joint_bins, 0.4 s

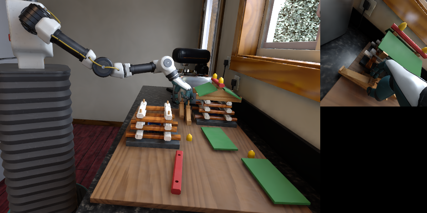R joints 49 11 49 -9 -65 26, 664 -389 80, 0 0 -100, 86 -52 0, 32, tips 15 23 124, 24 71 125, 7 71 125, -10 40 66, -21 39 59. Torso joints 460. Base. Camera 39 -1290 366, 46 84 -28, 88 -46 6

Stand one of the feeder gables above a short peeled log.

128 127 121 127 135 130 85 128 128 128 128 128 128 128 128 128 128 128 128 128 128 128 128 128 128 128
